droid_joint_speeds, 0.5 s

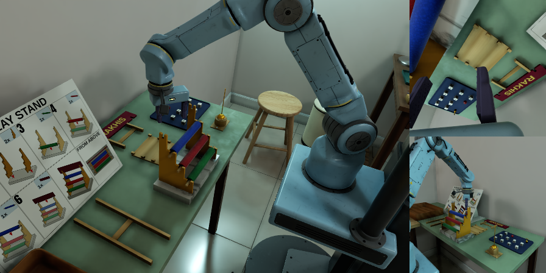R joints -29 34 -15 95 -6 63 34, 558 172 182, -3 0 -100, 66 75 -2, 64. Torso joints 495. Base. Camera 174 840 711, 27 -75 -61, -91 -41 9

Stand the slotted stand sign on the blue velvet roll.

[0.23, 0.12, 0.19, -0.18, -0.16, 0.06, -0.70, 0.12, 0.000, 0.000, 0.000, 0.000]
